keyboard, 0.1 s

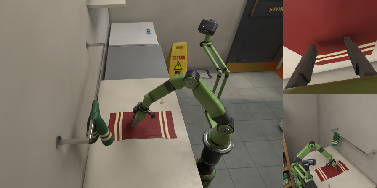R -52 957 770, -42 91 1, -2 0 -100, 60. Camera 984, 0 68 73, 100 0 0

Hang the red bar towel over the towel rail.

> f2
